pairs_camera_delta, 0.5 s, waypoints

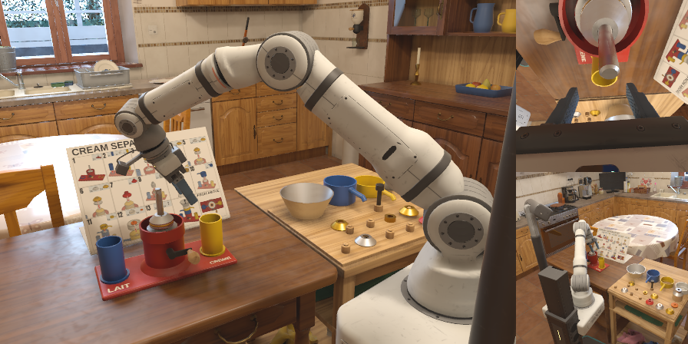R -175 53 1035, 41 76 50, -49 -28 83, 68. Base. Camera 582, -3 -94 -33

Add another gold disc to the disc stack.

position x=+179 y=-8 z=+68 rotation rx=-3.0 ry=+17.8 rz=+18.0
